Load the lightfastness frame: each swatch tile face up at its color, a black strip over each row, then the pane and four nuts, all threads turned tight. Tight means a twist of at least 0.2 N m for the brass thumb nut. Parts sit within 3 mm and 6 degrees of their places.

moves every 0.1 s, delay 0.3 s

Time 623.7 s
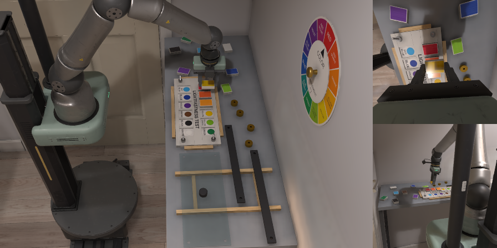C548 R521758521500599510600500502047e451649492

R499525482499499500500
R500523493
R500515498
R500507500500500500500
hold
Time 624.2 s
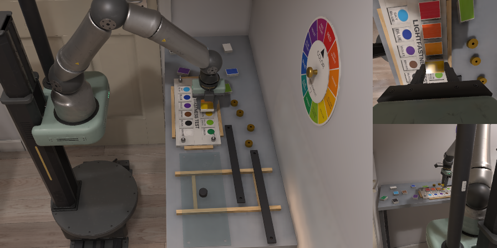C548 R520765502499599510600500505047e450651482

hold
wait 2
R500503500
R500506500
R500507500
R500505500
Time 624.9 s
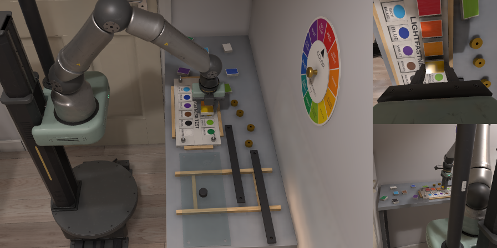C548 R520769502499599510600500505047e453652481

hold
hold
hold
R500500500500500500511
hold
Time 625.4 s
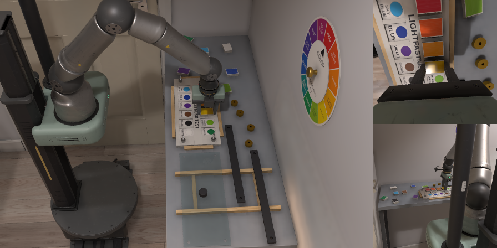C548 R520772502499599510600500505047e454653481

hold
hold
R500495500
R500486500
R502477504500505500503
R507471511499514501500
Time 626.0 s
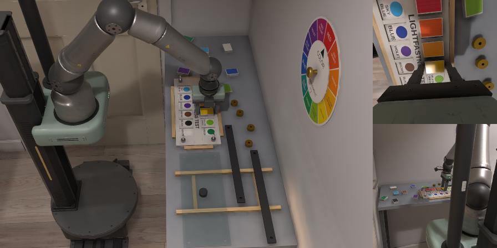C548 R520772502499599510600500505058e454653481

R512475519498523502500
R515487526498530503500
R517495529498534503500
R518499529497535502500
R518500529497536502500e515509522
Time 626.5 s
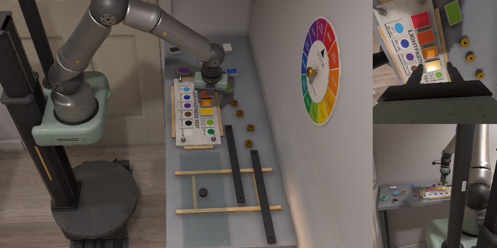C548 R523760507500600509599501485061e450649486

R518501530497536502500
R517501529497536501500
R517501529498536500500
R515507525498531500500
R512518520498524500500
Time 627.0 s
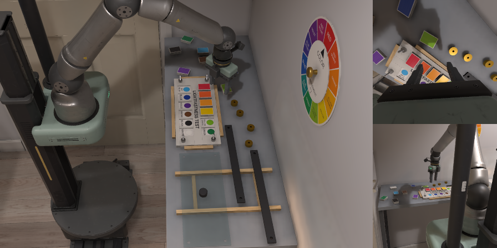C548 R531759521500600504573503431061e458654500

R508523513499515500500
R503519505500506500500
R500512500
hold
hold
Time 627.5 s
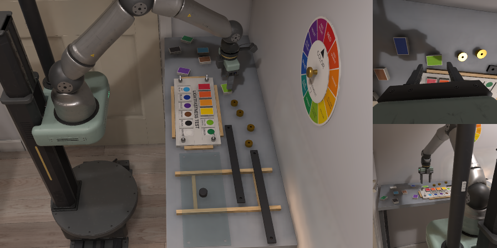C548 R539764535500600500524500403061e466660512

hold
hold
hold
R501507500
R501513500
R501513500
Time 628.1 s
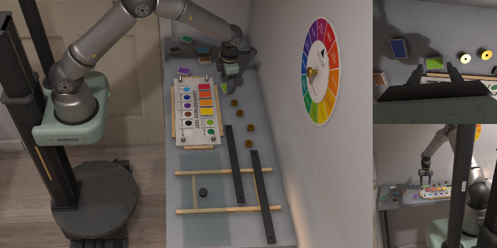C548 R540769535500600500522500402061e467662512

R500509500
R500505500
hold
hold
R500500500500500500476
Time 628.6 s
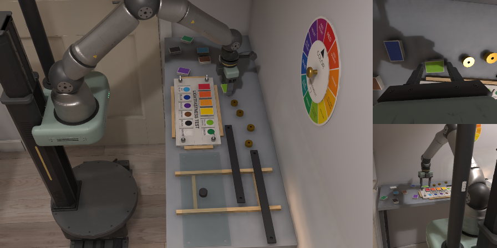C548 R540773535500600500522500402061e469664512

hold
hold
hold
hold
hold
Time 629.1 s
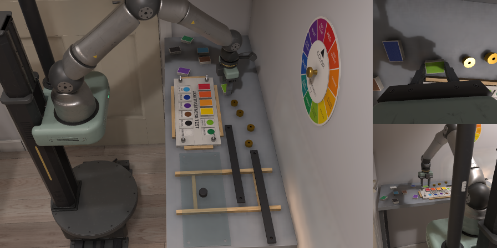C548 R540774535500600500522500402047e469664512

R500492500
R500482500
R498470497500497500500
R496465492500493500500
R492472481500483500500
R487486470500474500500
R485495465500469500500
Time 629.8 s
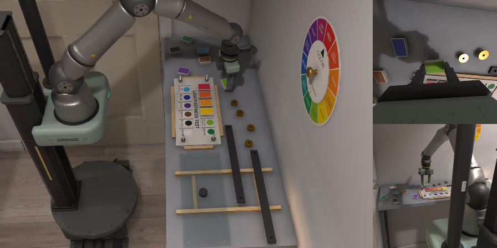C548 R539764534500600500525500403047e466661511

R484499464500467500500
R483501463500466501500
R483500463500466500500
R484500463499466500500
R484500463499467500500
